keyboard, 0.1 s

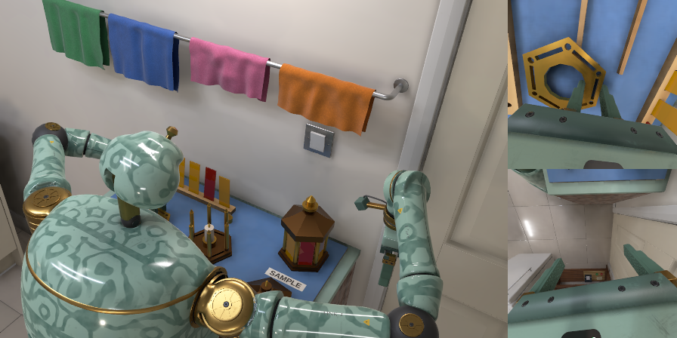R 333 845 800, 1 100 0, 33 0 94, 110. L -259 1082 1214, -5 99 12, 55 -7 83, 28. Base. Camera 1119, 2 60 80, 100 -4 0

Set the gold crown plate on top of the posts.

L> d8 r19 s4 x10
